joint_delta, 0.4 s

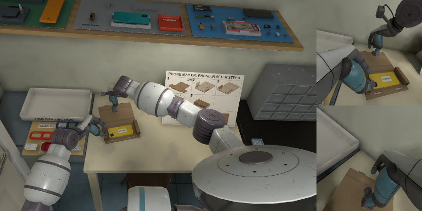R joints 95 -12 -87 46 54 -59 52, 824 350 26, -14 6 -99, 95 27 -12, 29, tips 24 24 133, 24 93 135, 9 54 93. L joints 13 48 8 113 67 -51 40, 632 373 62, 18 -68 -71, -96 -27 2, 9, tips 22 -37 153, 24 -79 155, 9 -54 93. Torso joints 490. Base. Camera -101 236 1122, 65 -10 -75, -2 -99 11

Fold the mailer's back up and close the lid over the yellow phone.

R485489499473493518490499t500500500i500500500m500500500 L493492497490496512490499t500500500i500500500m500500500 B500500500
